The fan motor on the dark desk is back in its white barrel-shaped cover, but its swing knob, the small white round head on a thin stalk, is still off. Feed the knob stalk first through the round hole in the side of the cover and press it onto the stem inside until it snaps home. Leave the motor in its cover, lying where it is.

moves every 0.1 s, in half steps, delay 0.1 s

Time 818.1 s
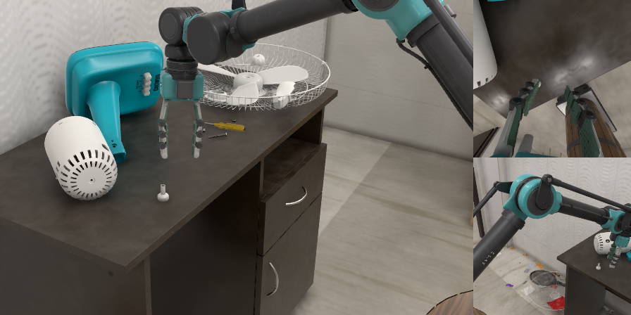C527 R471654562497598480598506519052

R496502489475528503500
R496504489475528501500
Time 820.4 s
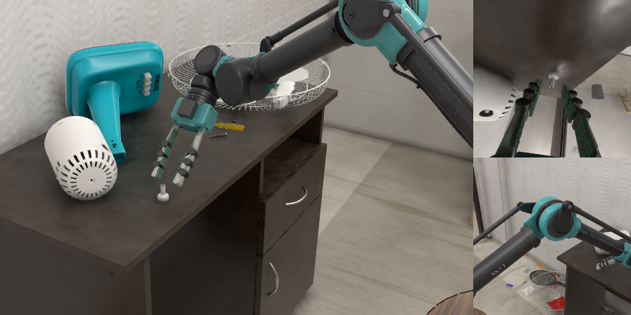C527 R466665553465570438587500451036

R497508487
R498504491
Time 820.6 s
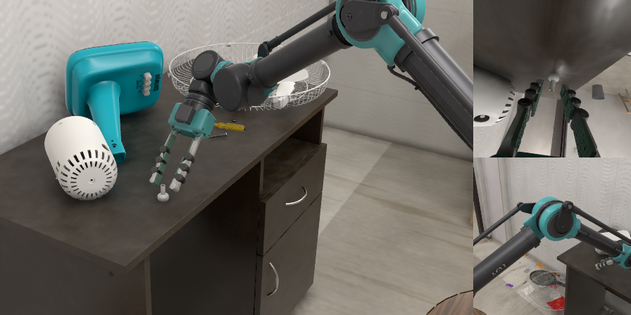C527 R465667552465570438587500451036

hold
hold
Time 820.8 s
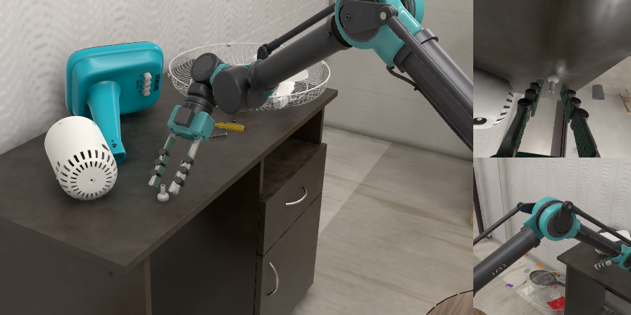C527 R465668551465570438587500451036

R500496498502500500471
hold
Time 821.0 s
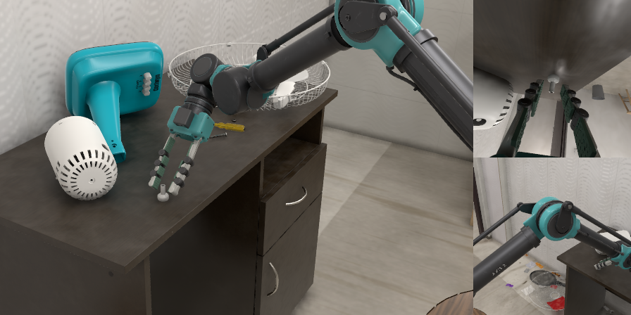C527 R465668551465570438587500451036

hold
hold
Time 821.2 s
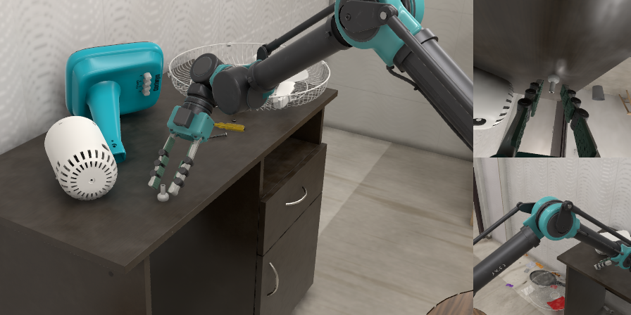C527 R465668551465571438587500451035

hold
hold
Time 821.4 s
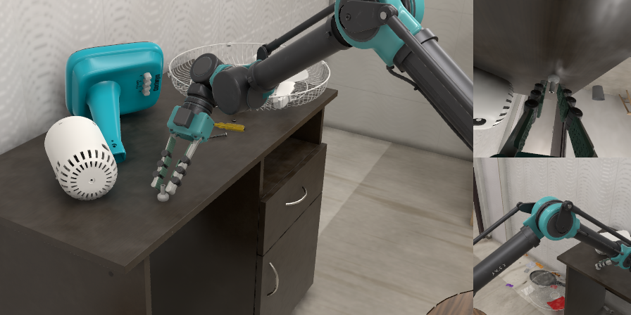C527 R465668551465571438587500451016

hold
hold
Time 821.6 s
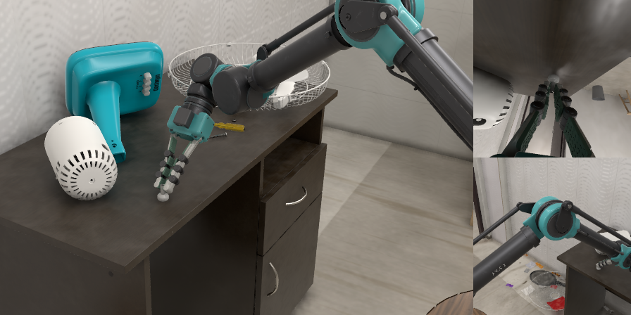C527 R465668551465571438587500451009

R500496498500500498497
R499492496507500495500
R498490491514500493500
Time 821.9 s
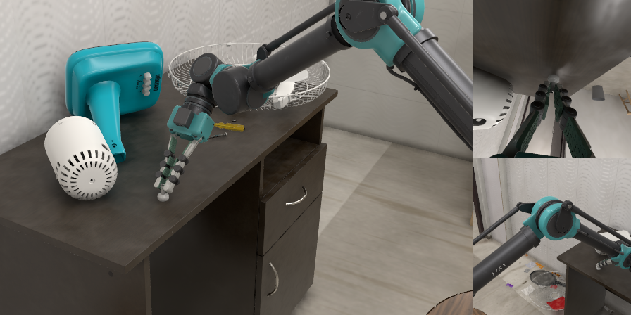C527 R465668551465571438587500451009

R498490489523500488500
R496492491530500484500
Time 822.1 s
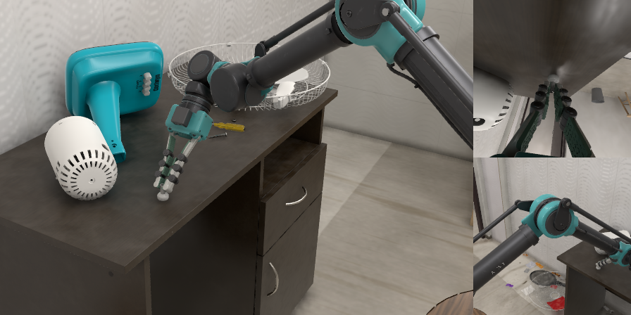C527 R464667550467574442587500451009

R496492491533500480500
R496496491535500481500
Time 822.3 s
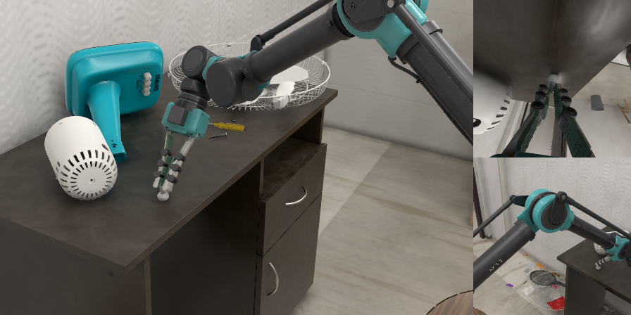C527 R464667549473584452587500451008

R496498489534500483500
R496498489534500483500
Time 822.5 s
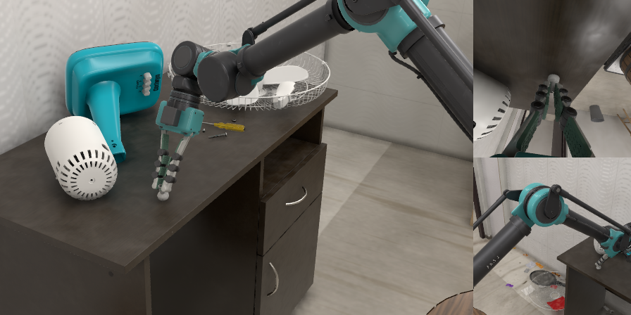C527 R463667549478589460587499451008

R496498491535500481500
R496500491535500481500
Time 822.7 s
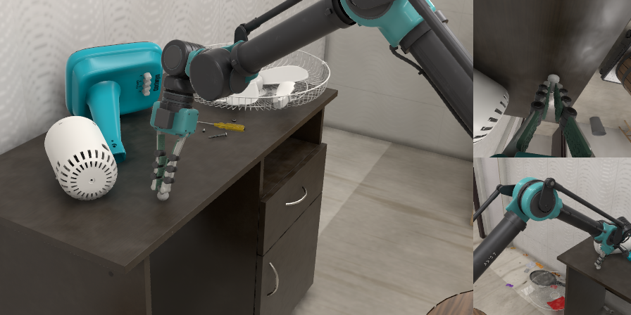C527 R463667548484595472587500451008

R496502491532500482500
R498502491532500482500
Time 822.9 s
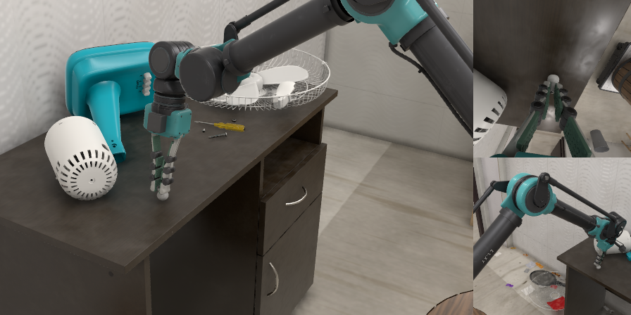C527 R462667547491598484587500451008

R498504491532500482500
R498504491532500482500
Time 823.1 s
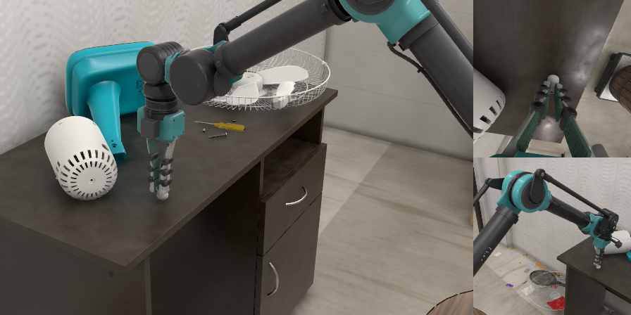C527 R462667546498600496587500451008

R498506491530500482500
R498506491530500482500
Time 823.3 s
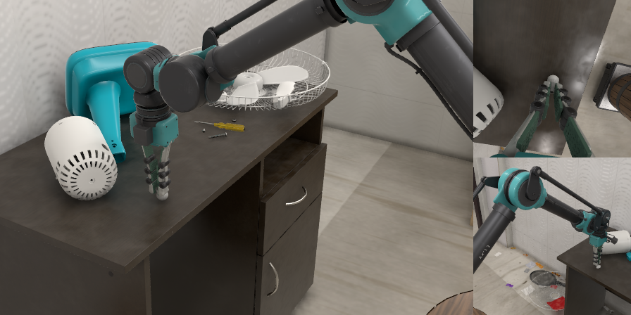C527 R461667545505600509587500451008

R498506491532502482500
R498508491532502482500
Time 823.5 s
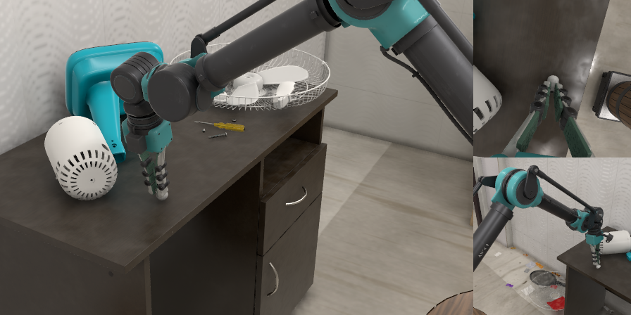C527 R461667544511597520587500451008

R498508491531500480500
R497508493531500480500
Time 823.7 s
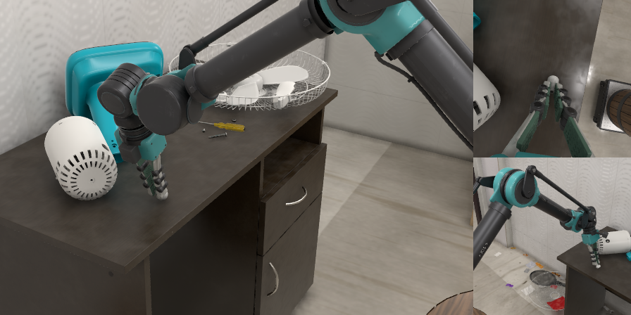C527 R461667544518593532587501451008

R499508494532500482500
R499508494530500482500
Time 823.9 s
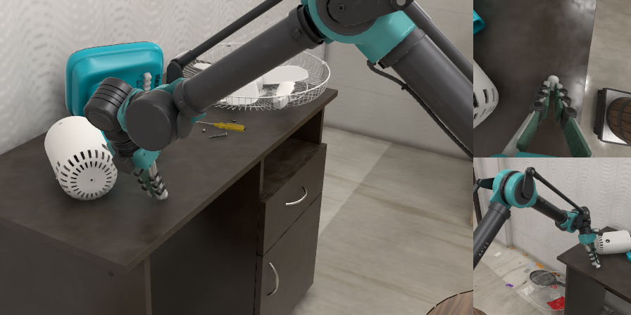C527 R460668543524587543587500451008

R499506496526500483500
R500506498521500488500
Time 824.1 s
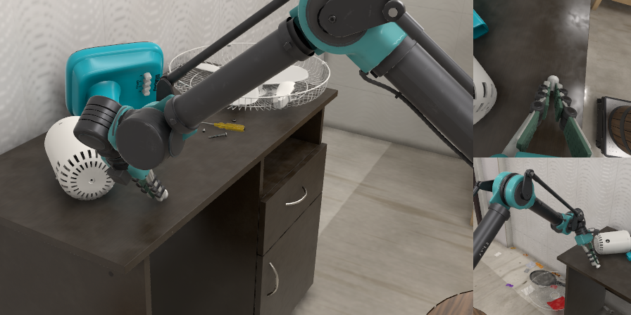C527 R460669542530580553587500451008

R502506498514500493500
R500506498507500495535
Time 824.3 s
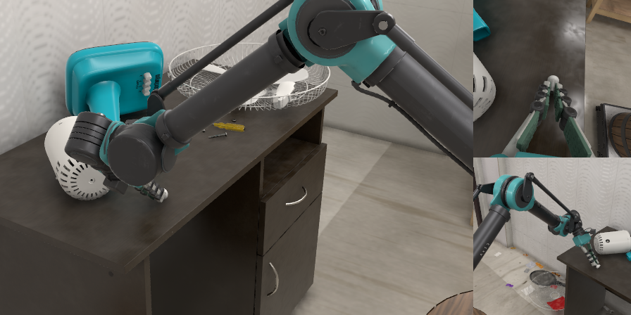C527 R460670542534572560587500451008

hold
R502504500
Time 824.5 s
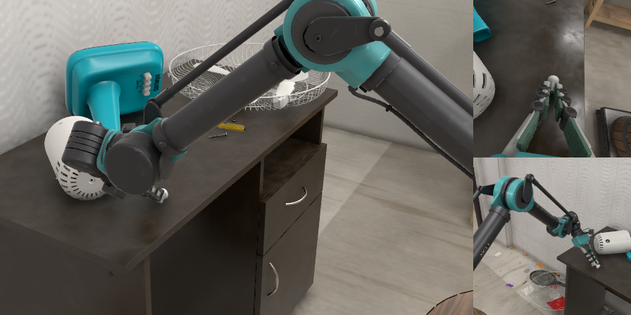C527 R460670542535570562587500451008

hold
hold
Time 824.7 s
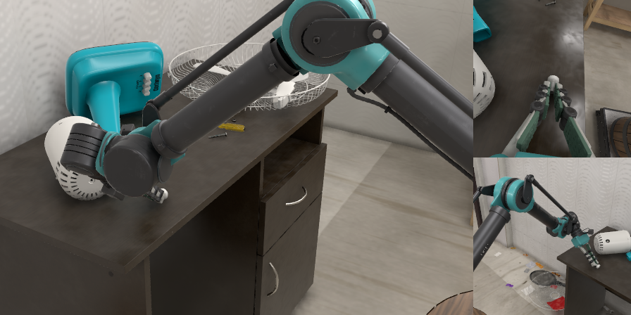C527 R459670542535570562587500451009

hold
hold
